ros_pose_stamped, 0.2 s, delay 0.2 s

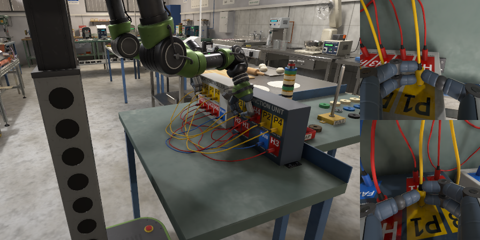R 512 -93 921, 14 15 -98, -8 99 14, 3, tips 0 -9 126, 12 11 130, -12 12 131. L 514 314 922, 15 -16 -98, 12 98 -14, 4, tips 0 10 126, 12 -11 130, -12 -11 131. Base. Camera -60 -850 1280, 35 86 -37, 92 -38 -1
right_pose: {position: {x: 0.5118, y: -0.0926, z: 0.9214}, orientation: {x: -0.037, y: 0.994, z: 0.075, w: 0.071}}
right_gripper: {position: 0.0032}
right_thumb: {thumb_x: 0.0000, thumb_y: -0.0087, thumb_z: 0.1255}
right_index: {index_x: 0.0115, index_y: 0.0110, index_z: 0.1300}
right_middle: {middle_x: -0.0115, middle_y: 0.0123, middle_z: 0.1307}
left_pose: {position: {x: 0.5139, y: 0.3141, z: 0.9216}, orientation: {x: 0.054, y: 0.992, z: -0.076, w: 0.080}}
left_gripper: {position: 0.0041}
left_thumb: {thumb_x: 0.0000, thumb_y: 0.0100, thumb_z: 0.1260}
left_index: {index_x: 0.0115, index_y: -0.0111, index_z: 0.1305}
left_middle: {middle_x: -0.0115, middle_y: -0.0113, middle_z: 0.1307}
base: {forward: 0.0000, left: 0.0000, turn_left: 0.000}

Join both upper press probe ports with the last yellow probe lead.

right_pose: {position: {x: 0.5290, y: -0.0923, z: 0.9227}, orientation: {x: -0.036, y: 0.994, z: 0.075, w: 0.070}}
right_gripper: {position: 0.0000}
right_thumb: {thumb_x: 0.0000, thumb_y: 0.0080, thumb_z: 0.1130}
right_index: {index_x: 0.0115, index_y: -0.0053, index_z: 0.1199}
right_middle: {middle_x: -0.0115, middle_y: -0.0059, middle_z: 0.1194}
left_pose: {position: {x: 0.5310, y: 0.3146, z: 0.9220}, orientation: {x: 0.054, y: 0.992, z: -0.076, w: 0.080}}
left_gripper: {position: 0.0000}
left_thumb: {thumb_x: 0.0000, thumb_y: -0.0073, thumb_z: 0.1134}
left_index: {index_x: 0.0115, index_y: 0.0053, index_z: 0.1190}
left_middle: {middle_x: -0.0115, middle_y: 0.0062, middle_z: 0.1192}
base: {forward: -0.0003, left: 0.0000, turn_left: 0.000}
